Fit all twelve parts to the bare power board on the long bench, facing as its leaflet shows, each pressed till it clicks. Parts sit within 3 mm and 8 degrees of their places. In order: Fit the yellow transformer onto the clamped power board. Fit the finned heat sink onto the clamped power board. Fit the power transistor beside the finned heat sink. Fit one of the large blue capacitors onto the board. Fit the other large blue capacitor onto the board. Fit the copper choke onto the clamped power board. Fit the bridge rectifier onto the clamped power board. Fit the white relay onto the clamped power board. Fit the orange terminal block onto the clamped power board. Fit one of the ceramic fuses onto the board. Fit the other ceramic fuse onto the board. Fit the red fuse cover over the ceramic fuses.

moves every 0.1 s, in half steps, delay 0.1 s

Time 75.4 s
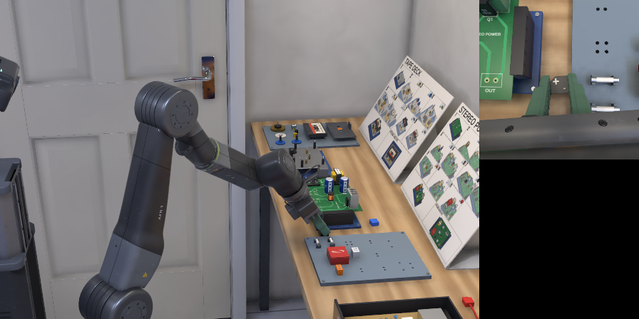C525 R554731631555583512521500402021e463629578

hold
hold
R500502497
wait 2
R500486497
R500466497
R499440499500502500500
R497426503500504500500
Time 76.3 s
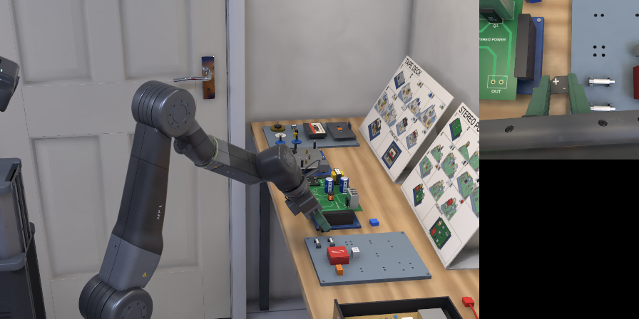C525 R555725631555583511521500402021e461627575

R495434533500506500500
R494456567500506500500
R492480590500506500500
R491494594500504500500
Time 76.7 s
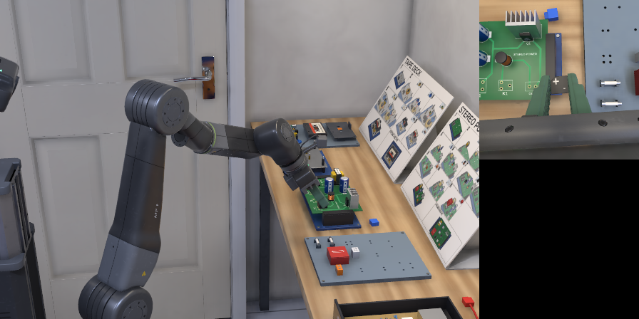C525 R553714644555583509516500401021e460628579

R489502595500504500500
R489504595500504500500
R489506593501504499500
R491512581503504500500
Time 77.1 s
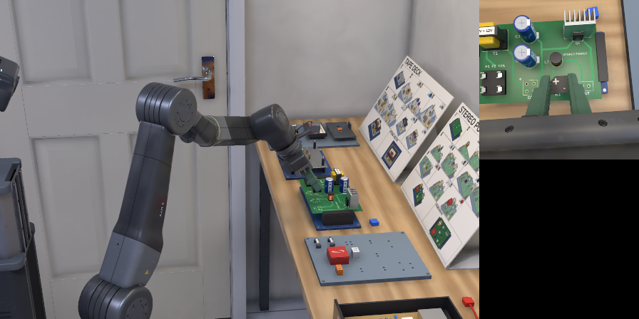C525 R551715665555583507513499401021e463634593

R493522550501504501500
R497528519
R499520501501502499500
hold
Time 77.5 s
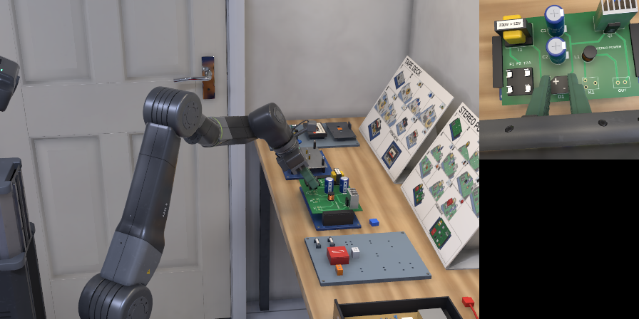C525 R551719672555583506511500401021e464638599

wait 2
R500502497
R500506497500498500500
R500508497
R498508496
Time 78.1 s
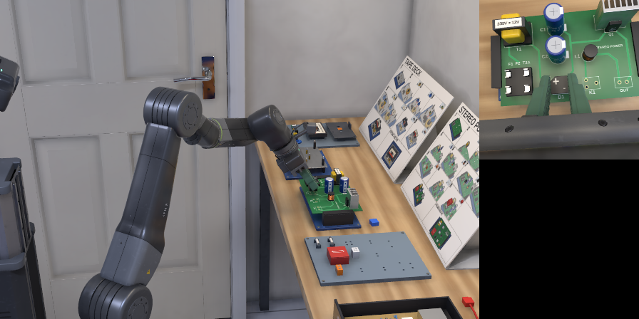C525 R551720672556583506511500401021e465638599

R498512496
R499516499
R499512499
hold
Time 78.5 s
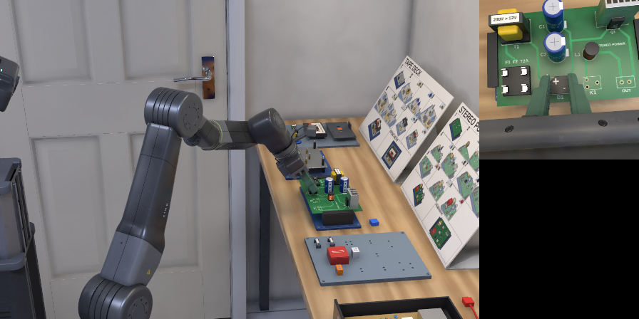C525 R551722672556583506511500401021e465638599

hold
R501514499500500503500
R504522498499500504500
R504524498
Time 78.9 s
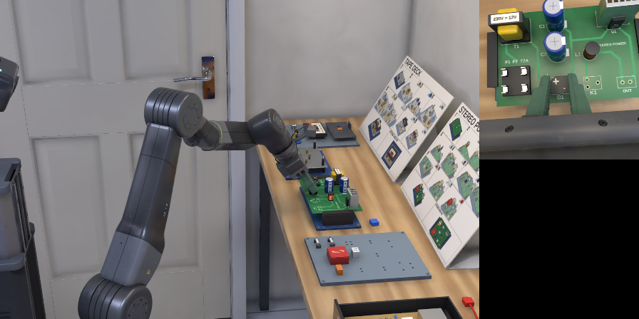C525 R551722672555583506511500401021e465639600

hold
hold
R500508497
R497498497500500500500
R497494497
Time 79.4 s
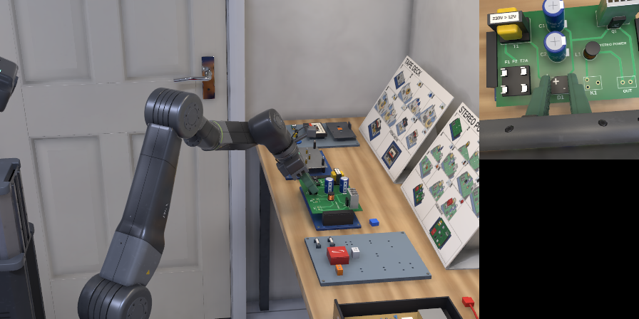C525 R551722672555583506511500401021e465639600

hold
R497494497501500499500
hold
hold
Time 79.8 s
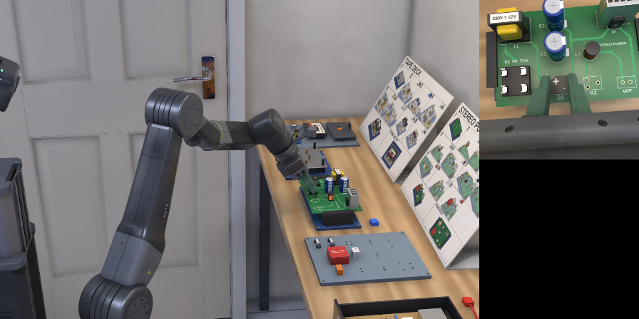C525 R551722672555583506511500401021e465638599

R497494497500500500511
hold
hold
hold
hold
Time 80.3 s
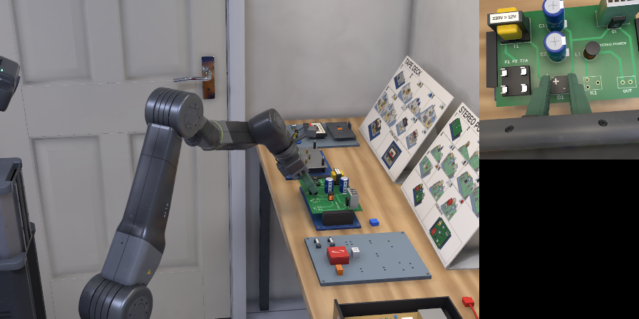C525 R551722672555583506511500401027e465638599

hold
R499502499
R498486496
R501470490500500500503
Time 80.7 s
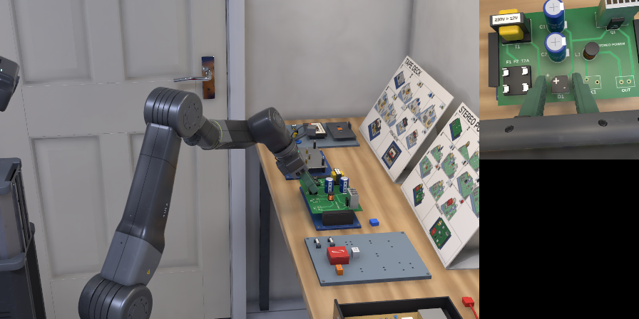C525 R551721672555583506511500401032e464638599

R511472458
R522484422
R527496401
R529504397
